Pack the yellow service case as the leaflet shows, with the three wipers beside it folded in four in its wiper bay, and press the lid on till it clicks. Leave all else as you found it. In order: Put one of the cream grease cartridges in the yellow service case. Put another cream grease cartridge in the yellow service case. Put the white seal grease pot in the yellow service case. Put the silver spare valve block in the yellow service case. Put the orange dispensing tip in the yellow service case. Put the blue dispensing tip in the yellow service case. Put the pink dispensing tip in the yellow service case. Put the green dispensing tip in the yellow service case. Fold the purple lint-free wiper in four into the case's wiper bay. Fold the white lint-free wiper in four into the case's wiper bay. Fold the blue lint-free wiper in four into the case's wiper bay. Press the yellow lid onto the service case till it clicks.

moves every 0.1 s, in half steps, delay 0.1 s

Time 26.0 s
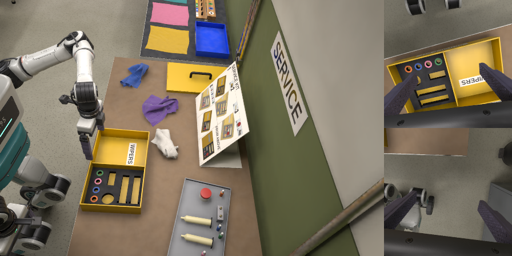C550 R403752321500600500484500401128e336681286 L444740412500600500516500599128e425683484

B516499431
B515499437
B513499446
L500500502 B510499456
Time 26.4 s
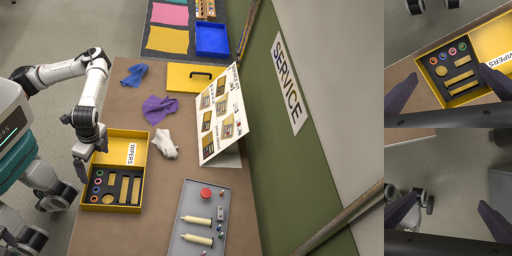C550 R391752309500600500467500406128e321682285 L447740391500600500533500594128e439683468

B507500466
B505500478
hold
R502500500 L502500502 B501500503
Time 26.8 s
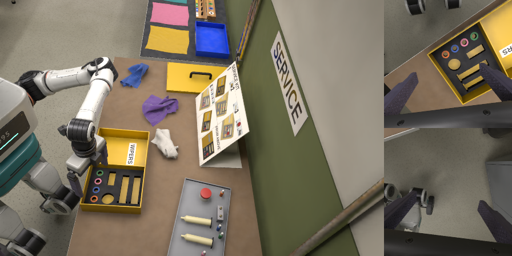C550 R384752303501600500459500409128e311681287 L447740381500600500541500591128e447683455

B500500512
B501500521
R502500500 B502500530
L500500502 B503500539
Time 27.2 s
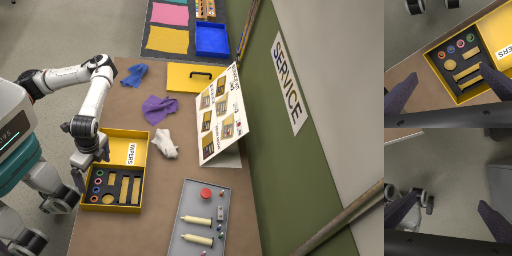C550 R391752306500600500464500407128e319681285 L449739387500600500536500593128e445683461

R502500502 B504500547
B504500554
B504500560
B505501566
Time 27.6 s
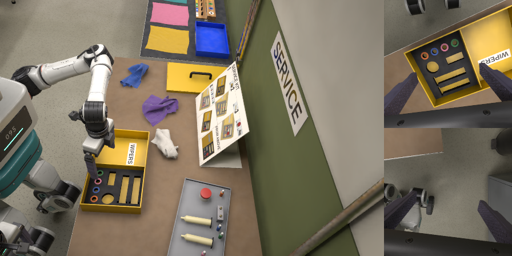C550 R409752315500600500480500402128e341681283 L454739404500600500520500598128e438683477

L500500502 B506501571
R502500500 B506500575
B505500578
R500500500 B505500581
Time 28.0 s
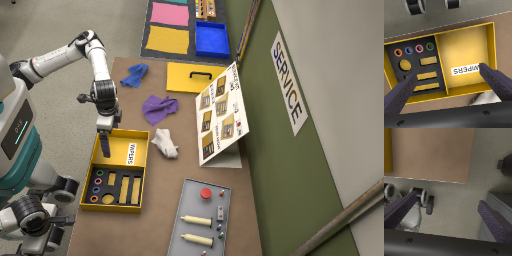C550 R432752332500600500502500400128e373681285 L455739429500600500498500600128e423683496

B506501582
B506501581
B506500580
B506500578
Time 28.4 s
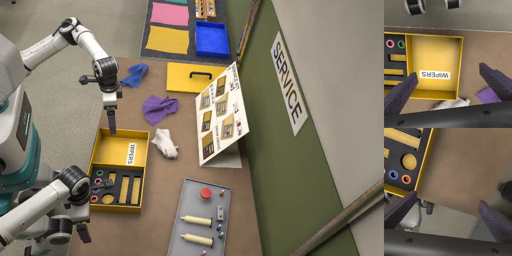C550 R452752356500600500527500404128e406680296 L450740456500600500473500596128e403683513

R500500500 B506500575
B505501571
L500500500 B504501566
B504500559
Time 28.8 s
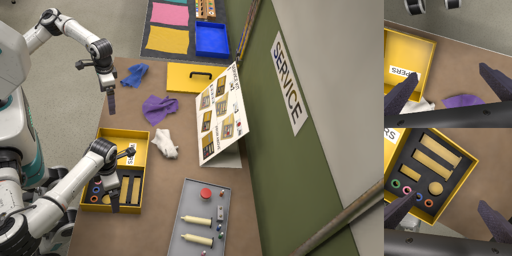C550 R464752381500600500547500412128e432680313 L441739478500600500453500588128e382683523

B504500552
R500500498 B504500545
B503500538
L500500498 B502500530
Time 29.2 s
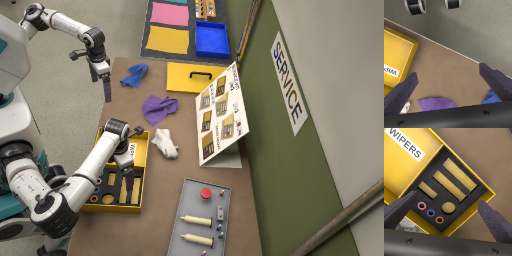C550 R469752398500600500559500419128e447681326 L432740490500600500441500581128e368683527

B501500520
R500500498 B501500511
L502500498
hold
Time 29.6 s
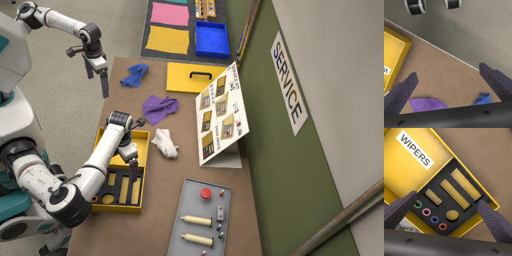C550 R470752402500600500562500422128e451681330 L430740494500600500438500578128e364683528

L500500500
hold
hold
hold
R510502495500504500497
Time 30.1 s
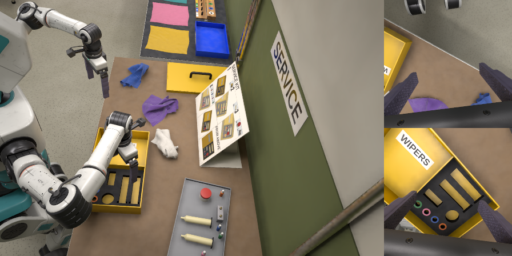C550 R470752402500600500562500422128e451681329 L430740493500600500438500578128e364683528

R525504488500508500488
R548506476500514500500
R567508468500520500485
R578510463500522500500
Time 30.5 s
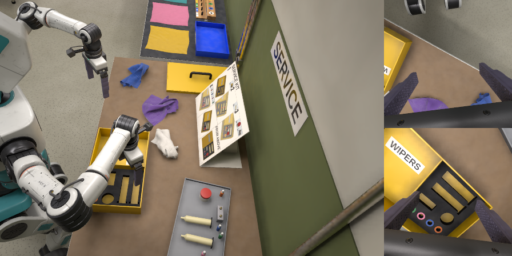C550 R480753397500600501554501416107e451684328 L430740493500600500438500578128e364683528

R580512463500524500491
R580512463498524498500
R582510461498524498491
R582510461498524498500
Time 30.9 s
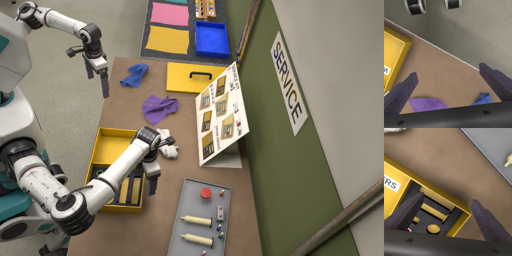C550 R497756389500600500538501407089e453687328 L430740493500600500438500578128e364683528

R582510461500524498490
R582510463500524498500
R582510463498524500491
R582510463498524500500
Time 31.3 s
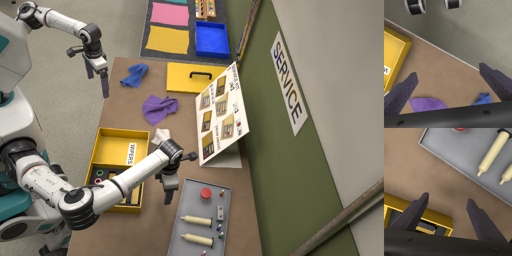C550 R515758380499600500520500402070e457686333 L430739493500600500438500578128e364683528

R582510463500524498491
R582510461500524496500
R580512461498524498492
R577510465500524498500
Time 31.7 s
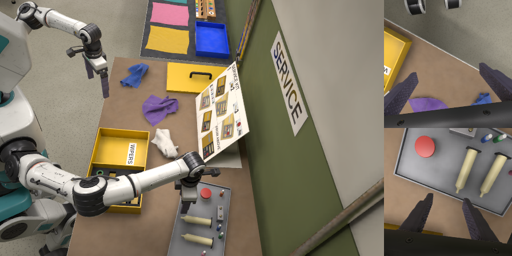C550 R532761372499600500502500400053e464687343 L430739493500600500438500578128e364683528

R573510466500522498497
R556506475500516498500
R535504485498510498500
R519502494498506498500
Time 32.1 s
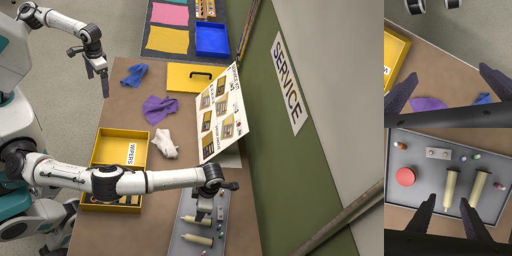C550 R544762366500600500489500401050e470692354 L430740493500600500438500578128e364683528

R506500499
hold
hold
hold
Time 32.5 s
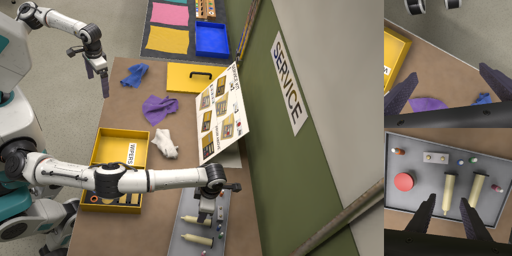C550 R545762366500600500488500401050e471693355 L430740493500600500438500578128e364683528

hold
R500510500
R500520500500500500496
R500538498
R500552498500500500493
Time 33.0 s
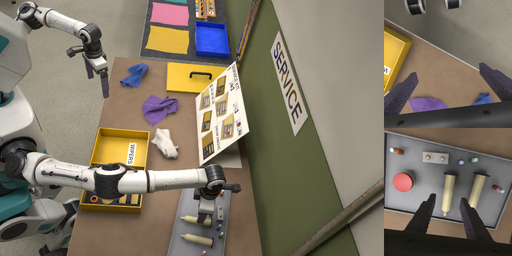C550 R545765366500600500488500401050e471694354 L430740493500600500438500578128e364683528

R500560498
R500558500
R500544500
R500526500
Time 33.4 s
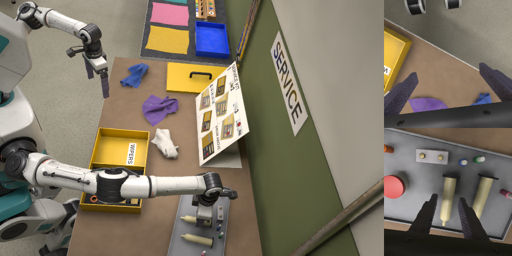C550 R545778365500600500488500401043e472698353 L430740493500600500438500578128e364683528

R500512500
hold
hold
hold
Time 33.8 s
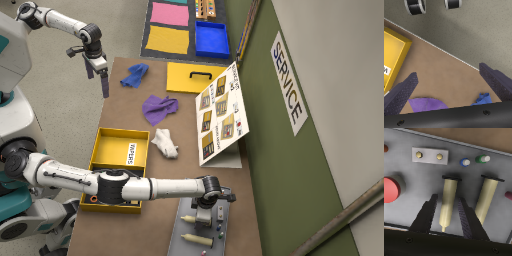C550 R545780365500600500488500401043e472699353 L430740493500600500438500578128e364683528

R500500500500500500495
hold
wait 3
R500500500500500500495
hold
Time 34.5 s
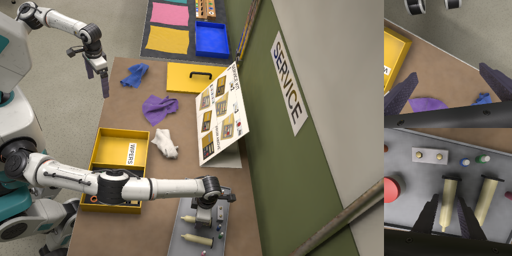C550 R545780365500600500488500401033e472699353 L430740493500600500438500578128e364683528

R500500500500500500495
hold
R500500500500500500495
hold
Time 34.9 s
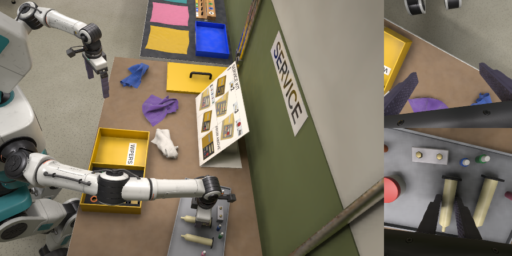C550 R545780365500600500488500401024e472699353 L430740493500600500438500578128e364683528

R500500500500500500495
hold
R500500500500500500495
hold
R500500500500500500504
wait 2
R500486500
R500470500
R496450502500502500500
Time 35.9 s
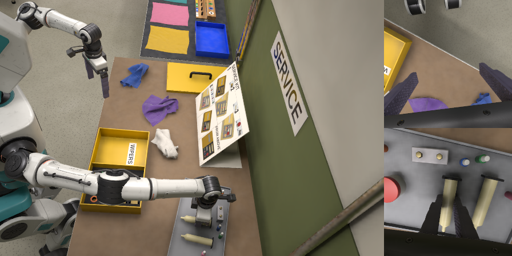C550 R545778365500600500488500401023e472698353 L430740493500600500438500578128e364683528

R490438505500506500500
R473442512500516500500
R456454518500526500500
R446462521500532502500
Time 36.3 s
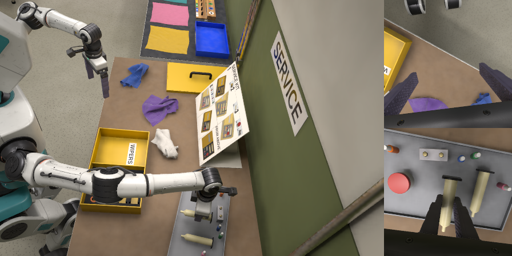C550 R541766367501600500480500402023e467689348 L430740494500600500438500578128e364683528

R444470521500534502500e470476457
R446482521500534502500e471486459
R448492522502534500500e477486468
R450498520502534500500e476486472
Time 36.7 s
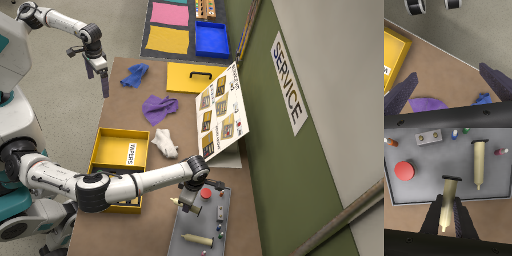C550 R529761372501600500456500410023e461685339 L430740493500600500438500578128e364683528

R450498522500534502500e480490476
R450500520500534502500e482492480
R450500520500534502500
R450500520502534500500
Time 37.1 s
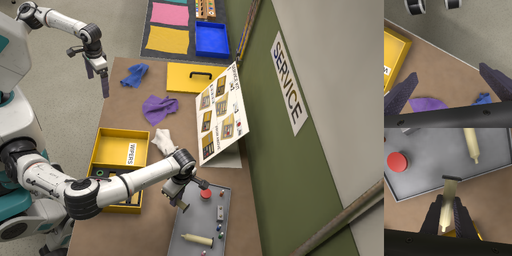C550 R520761376500600500437500422023e457683335 L430740493500600500438500578128e364683528

R452498520500534500500
R450500520500534502500
R450500520500534502500
R450498522500534500500
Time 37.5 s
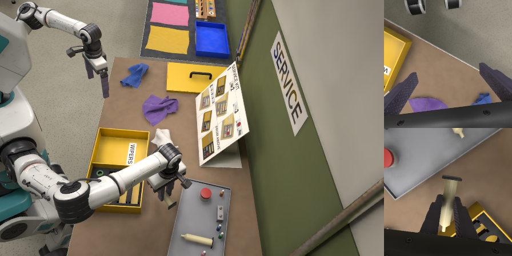C550 R508761381500600500418500443023e452680331 L430740493500600500438500578128e364683528

R452498522500534500500
R452500520502534500500
R450500520502532502500
R450500520500532502500
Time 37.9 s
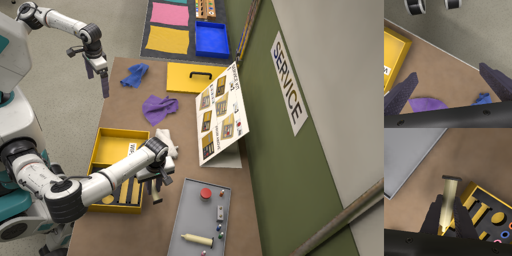C550 R498761385501600500407501463023e449677330 L430740494500600500438500578128e364683528

R450500520500534500500
R452500520500534500500
R454504518500532500500
R467522515500524500500
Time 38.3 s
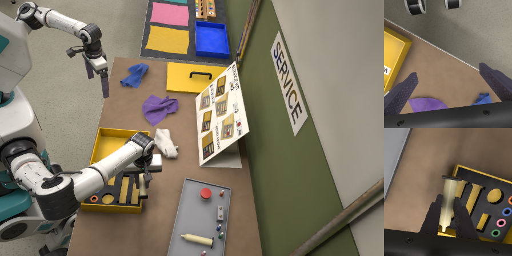C550 R486761390500600500400500490023e444671331 L430739493500600500438500578128e364683528

R479542510502514502500
R492544503
R498534500
R500518500
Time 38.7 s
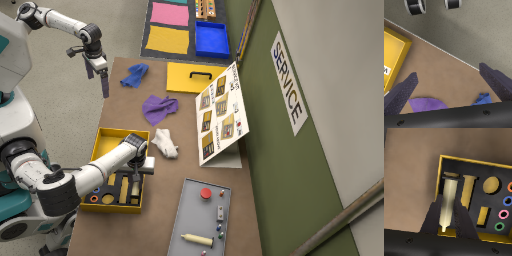C550 R482768392499600500400499499023e446672332 L430740493500600500438500578128e364683528

R500506502500500498500
hold
R500498500
hold
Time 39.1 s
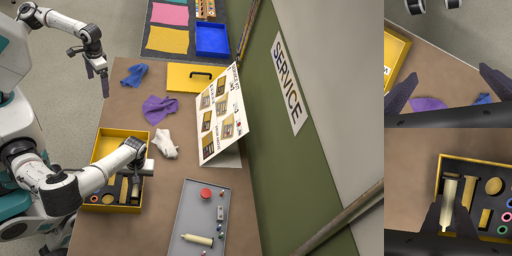C550 R482770392500600500400500499023e447673333 L430740493500600500438500578128e364683528

hold
R500500500
R500504498
R498508498
R498510498
R498510500
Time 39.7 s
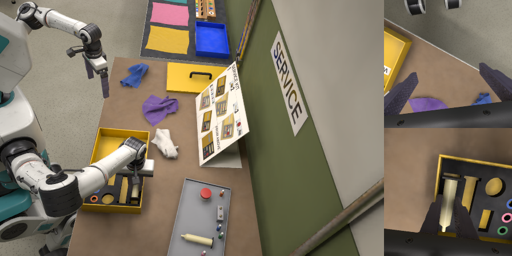C550 R482771392500600500400500499023e447673332 L430740493500600500438500578128e364683528

R498510500
R498512500
R498512498
R500512498
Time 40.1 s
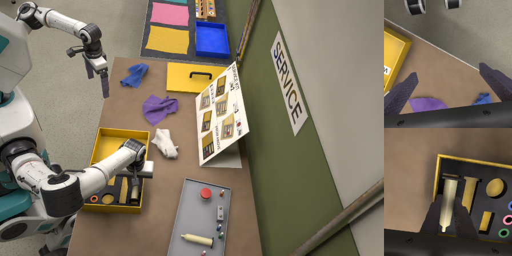C550 R482774392500600500400500499023e448674333 L430740493500600500438500578128e364683528

R500510500
R500510500
R500510500
R500510500
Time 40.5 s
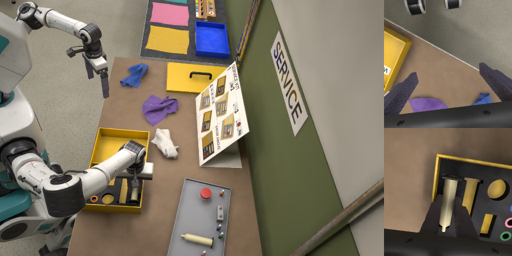C550 R482776391500600500400500499023e449675333 L430740493500600500438500578128e364683528

R500508500
R500504500
hold
hold
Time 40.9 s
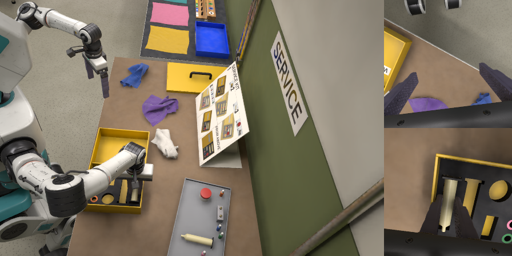C550 R482777391500600500400500499023e449675333 L430740493500600500438500578128e364683528

R500500500500500500510
R500500500500500500505
hold
hold
hold
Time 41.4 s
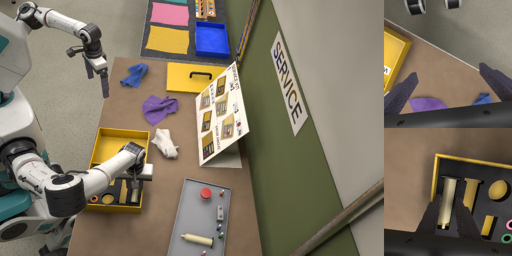C550 R482777391500600500400500499028e449675333 L430740493500600500438500578128e364683528

hold
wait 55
R500488500
R500474500
R502450500
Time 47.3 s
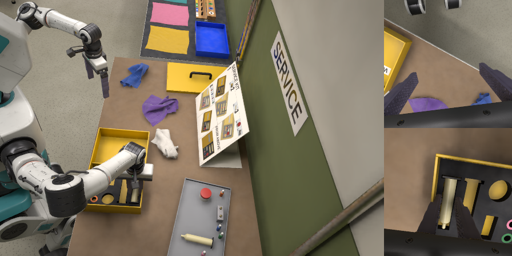C550 R482777391500600500400500499028e449675333 L430740493500600500438500578128e364683528

R504436496500498500500
R521440486500488500500
R540456473500480500503
R551474466498474502500
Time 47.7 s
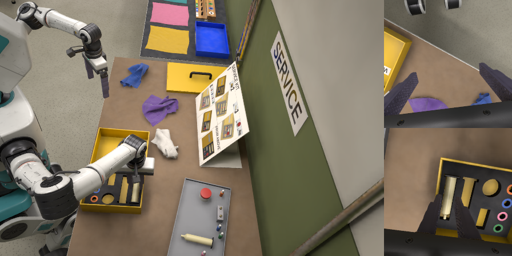C550 R485763389500600501400500494028e444674329 L430739493500600500438500578128e364683528

R555486463498470500503e509516493
R553494463500468500500e511518493
R551500464500466500500
R551506464498466500500
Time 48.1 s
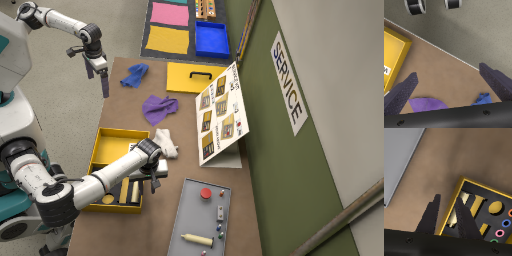C550 R495760382500600501403500474031e446677327 L430739493500600500438500578128e364683528

R551504466498468498500
R551502466500468498500
R551502466500468500504
R551504466498468500500
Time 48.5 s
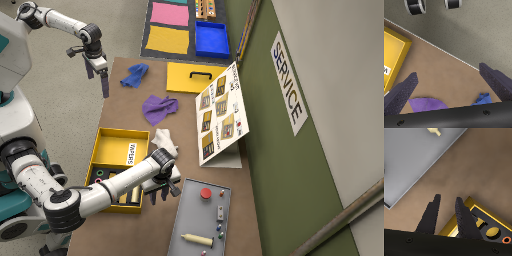C550 R506761375500600500413500451031e449682327 L430740493500600500438500578128e364683528

R551504466498468498500
R549504466500468498500
R549504466500468500500
R551504466500466500500
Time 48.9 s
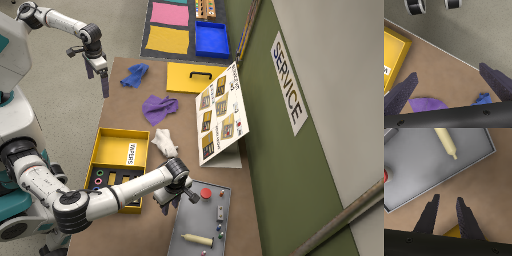C550 R517762367500600500427500432035e453686328 L430740493500600500438500578128e364683528

R551502466500466498503
R551502466500468498500
R551502466498468500500
R551504466498468500500
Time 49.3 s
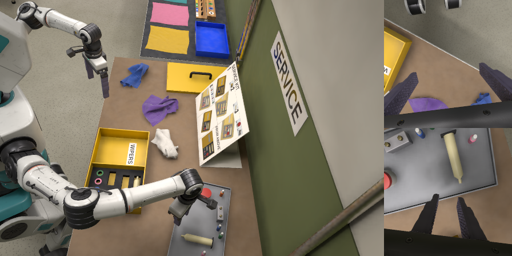C550 R528763360500600501446500416038e458688333 L430739493500600500438500578128e364683528

R551504468500468498500
R551504466500466498500
R551506466500468498500
R543520472500474498500
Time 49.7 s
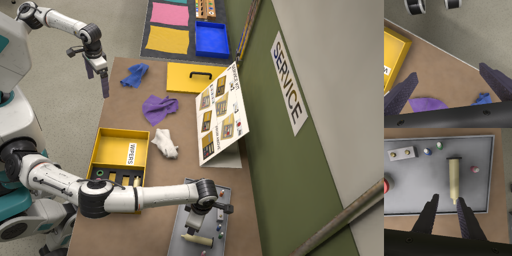C550 R540764351499600500471500404038e467693344 L430739493500600500438500578128e364683528

R530536481498480498503
R517556489
R508568497
R502558498500500500500
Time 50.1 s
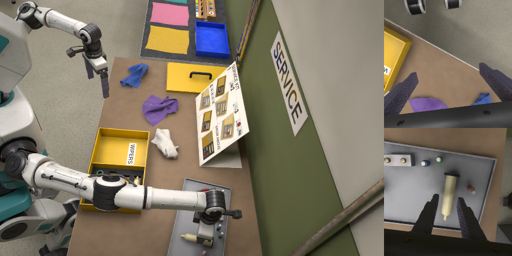C550 R546773348500600500482500402038e471700349 L430740493500600500438500578128e364683528

R500536500
R500516500
hold
hold
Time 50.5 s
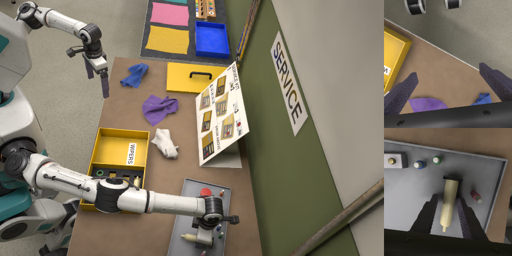C550 R546780348500600500482500402041e471702349 L430740493500600500438500578128e364683528

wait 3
R500500498500500500495
hold
R500500500
hold
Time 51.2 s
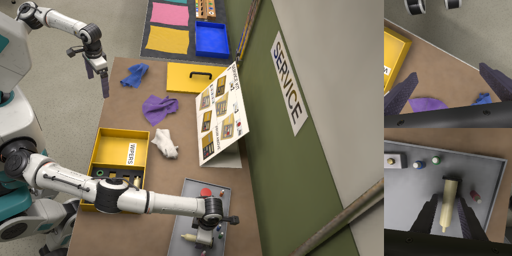C550 R546780347500600500482500402036e471702349 L430740493500600500438500578128e364683528

R500500500500500500495
hold
R500500500500500500495
hold
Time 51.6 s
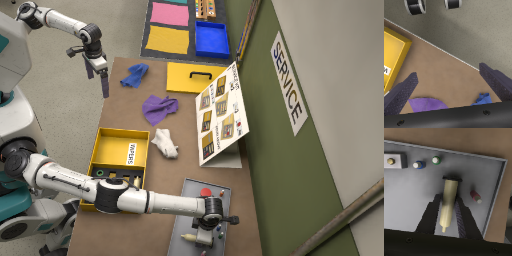C550 R546780347500600500482500402026e471702349 L430740493500600500438500578128e364683528

R500500500500500500495
hold
R500500500500500500495
hold
R500500500500500500495
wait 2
R500488500
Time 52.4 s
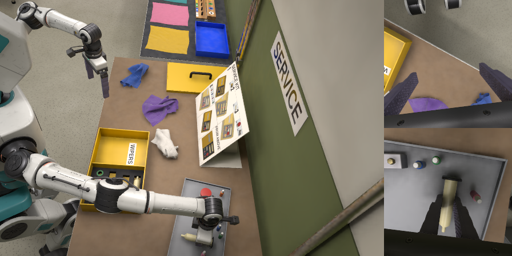C550 R546780347500600500482500402023e471702349 L430740493500600500438500578128e364683528

R500472502
R496450504500502500500
R487436507500506500500
R466440519500516500500
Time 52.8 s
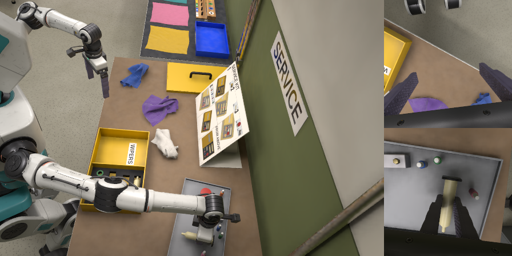C550 R545774348500600500481500402023e470700348 L430740493500600500438500578128e364683528

R445454529500526500500
R437464535500532500500
R435470536502532502500
R434480538502532502500
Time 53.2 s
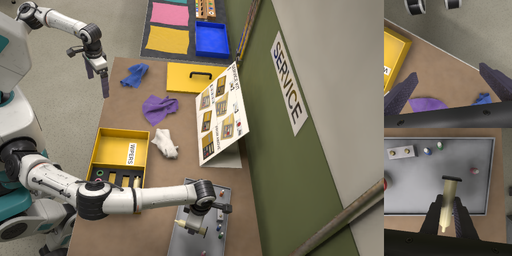C550 R534763354501600500462500407023e460688335 L430740493500600500438500578128e364683528

R435490536500534502500e467498459
R435496536500534502500
R437500537502534502500
R437500535502534502500
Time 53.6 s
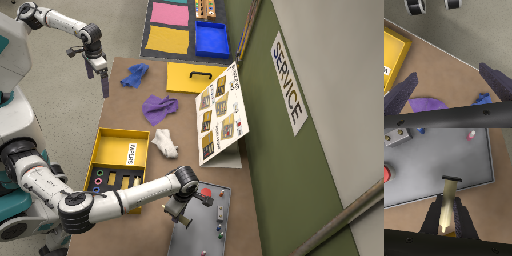C550 R520761363501600500441500420023e453688326 L430740493500600500438500578128e364683528

R437500535500534502500
R439500535500534502500
R439498535500534500500
R437498535502534500500
